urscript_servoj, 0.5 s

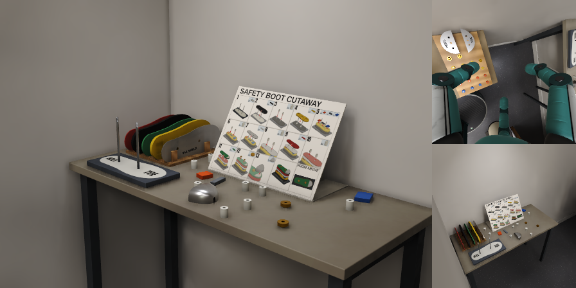R joints -45 28 82 17 -77 101, 491 383 292, 52 0 -86, 37 -90 23, 92, tips 0 -59 153, 45 26 153, -45 26 153. Torso joints 838. Base. Camera -391 -885 662, 90 33 -27, 35 -94 0
servoj([-0.7909, 0.4946, 1.4248, 0.3030, -1.3516, 1.7625])
rq_move(97)
set_thumb([0.000, -0.059, 0.153])
set_index([0.045, 0.026, 0.153])
set_middle([-0.045, 0.026, 0.153])
set_torso([0.838])
set_base([0.000, 0.000, 0.0000])

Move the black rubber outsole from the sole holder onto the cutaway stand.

servoj([-0.8215, 0.4875, 1.4524, 0.0131, -0.9749, 2.1700])
rq_move(167)
set_thumb([0.000, -0.039, 0.153])
set_index([0.025, 0.015, 0.153])
set_middle([-0.025, 0.015, 0.153])
